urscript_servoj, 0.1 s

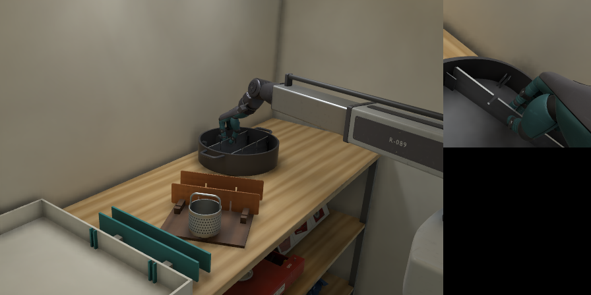R joints 13 88 284 16 -55 -25, 902 -140 63, 0 1 -100, 99 13 0, 8, tips 14 36 122, 23 58 122, 6 58 122, -8 28 65, -17 31 56. Torso joints 584. Base. Camera -97 944 614, 64 -67 -37, -71 -70 4
servoj([0.2271, 1.5446, 0.284, 0.2737, -0.9516, -0.4447])
rq_move(234)
set_thumb([0.014, 0.036, 0.122])
set_index([0.023, 0.058, 0.122])
set_middle([0.006, 0.058, 0.122])
set_ring([-0.008, 0.028, 0.065])
set_little([-0.017, 0.031, 0.056])
set_torso([0.584])
set_base([0.000, 0.000, 0.0000])

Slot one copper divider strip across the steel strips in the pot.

rq_move(215)
set_thumb([0.014, 0.032, 0.122])
set_index([0.023, 0.062, 0.123])
set_middle([0.006, 0.062, 0.122])
set_ring([-0.008, 0.029, 0.071])
set_little([-0.017, 0.031, 0.062])
set_base([0.000, 0.000, 0.0001])
